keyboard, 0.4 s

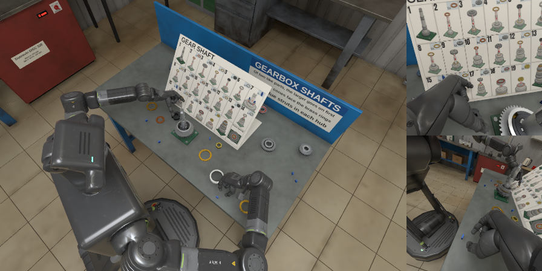R 84 1076 334, -25 94 -24, -70 0 71, 9, tips 15 29 125, 15 64 126, 6 44 74, -10 40 66, -21 39 59. L -146 1049 797, 44 86 -25, -50 0 -87, 63, tips 15 6 125, 15 -100 126, 6 -44 74, -10 -41 66, -22 -39 60. Base. Camera 1924, -1 86 51, 100 1 0

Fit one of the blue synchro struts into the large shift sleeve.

R> a1 f2 s3 q2 x1 L> x1
